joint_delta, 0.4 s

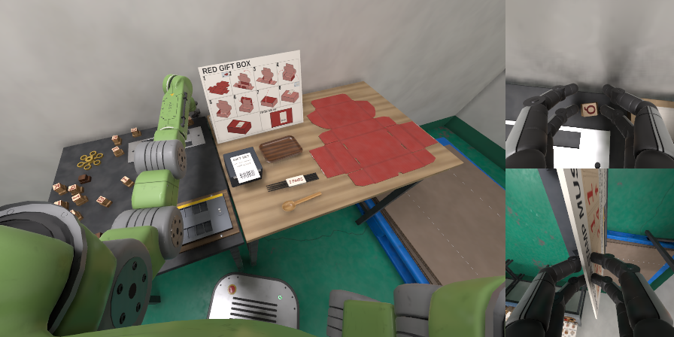R joints 101 -9 90 55 123 153 -13, 22 -667 1002, 5 -37 -93, 85 50 -16, 0, tips 18 -7 145, 18 7 146, -18 7 146, -18 -6 146. L joints 14 39 43 14 10 -76 131, 768 412 872, 47 30 -83, 53 -85 0, 35, tips 18 26 146, 18 -25 146, -18 -25 146, -18 25 146. Torso joints 614. Base. Head 8 55. Camera 104 8 1450, 57 8 -82, 14 -99 0

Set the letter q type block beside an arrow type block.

R499498503501498500499501t500523486i500464475m501465478r500538470 L500498490502494515497494t500498501i500502501m500501501r500499501 B500500500
